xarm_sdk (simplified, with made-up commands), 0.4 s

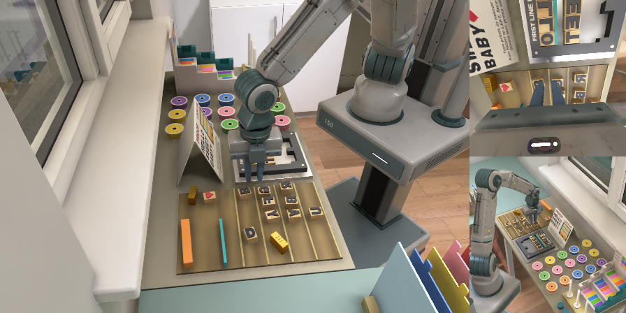R 539 57 61, 0 0 -100, -90 44 0, 15. Base. Camera 883 545 633, -39 -65 -65, -85 53 -2
arm.set_servo_cartesian([538.7, 57.0, 60.7, -179.9, -0.1, -115.9])
arm.set_gripper_position(116)
base.move(0.0, 0.0, 0.0)

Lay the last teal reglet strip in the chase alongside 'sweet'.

arm.set_servo_cartesian([620.3, 109.1, 58.9, -179.9, -0.1, -115.4])
